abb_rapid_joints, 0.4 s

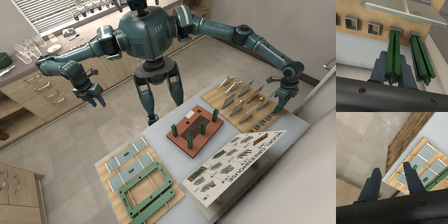R joints 101 75 -83 118 -79 103 -115, 369 -328 1093, 1 1 -100, 34 94 1, 40. L joints 78 55 -86 38 90 -67 3, 561 594 910, 21 8 -97, -35 94 0, 20. Torso joints 429. Base. Camera 930 -43 1641, -59 4 -81, 25 96 -13
T_ROB_R: MoveAbsJ [100.8,74.5,-83.0,118.3,-79.0,103.3,-114.9], vmax, fine, tool0;
T_ROB_R: g_MoveTo 40.5;
T_ROB_L: MoveAbsJ [77.5,55.1,-86.4,38.4,89.8,-67.3,3.5], vmax, fine, tool0;
T_ROB_L: g_MoveTo 19.5;
Set_torso [428.8];
Set_base [0.0,0.0,0.0];

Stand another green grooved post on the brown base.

T_ROB_L: MoveAbsJ [87.8,61.0,-89.4,50.9,87.5,-75.5,10.4], vmax, fine, tool0;
T_ROB_L: g_MoveTo 0.0;
Set_base [-0.1,-0.2,0.0];
